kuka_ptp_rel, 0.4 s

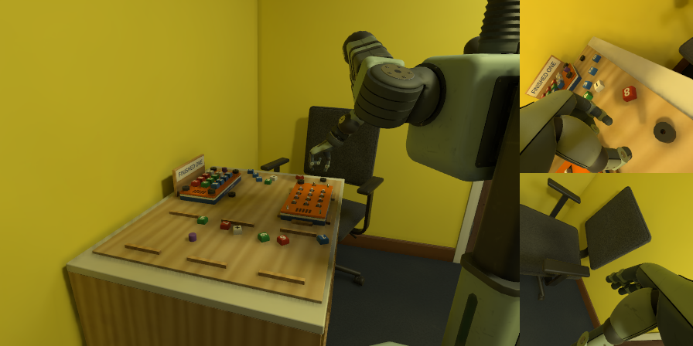R joints 142 53 50 130 66 11 -13, 460 -249 245, 0 0 -100, 100 -10 0, 81, tips 13 -10 103, 18 89 104, 3 90 105, -11 90 102. L joints 116 -15 25 88 53 -11 62, 537 131 75, 1 -2 -100, -53 -85 1, 22, tips 13 -15 104, 13 -62 105, 5 -37 62, -8 -34 55. Torso joints 709. Base. Camera -449 585 433, 92 -21 -33, -23 -97 0

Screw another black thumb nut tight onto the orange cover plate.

R: PTP_REL {A1 -0.09, A2 -0.03, A3 -0.02, A4 0.03, A5 -0.04, A6 0.11, A7 0.05}
L: PTP_REL {A1 -7.19, A2 -1.45, A3 4.80, A4 -13.09, A5 8.30, A6 -1.45, A7 -5.98}
L: GRIP(16.3)
L: SET_thumb({thumb_x 0.1, thumb_y -2.5, thumb_z 0.2})
L: SET_index({index_x 0.0, index_y 2.1, index_z 0.0})
L: SET_middle({middle_x 0.0, middle_y 0.1, middle_z 0.7})
L: SET_ring({ring_x 0.0, ring_y 0.4, ring_z 1.1})
